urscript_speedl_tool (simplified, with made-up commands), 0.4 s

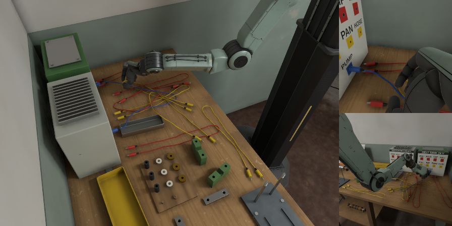R -224 772 887, -50 86 -12, -23 0 97, 10, tips 22 36 129, 23 77 131, 8 52 88, -14 48 79. Base. Camera 827, 0 74 67, 100 1 0

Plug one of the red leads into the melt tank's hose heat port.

speedl(in_tool([-0.014, -0.018, -0.005, -0.03, -0.01, 0.05]), a=5)
rq_move(234)
set_thumb([0.000, 0.000, 0.000])
set_index([0.000, 0.000, 0.000])
set_middle([0.000, 0.000, 0.004])
set_ring([0.000, 0.000, 0.000])
set_base([0.000, 0.000, 0.000])
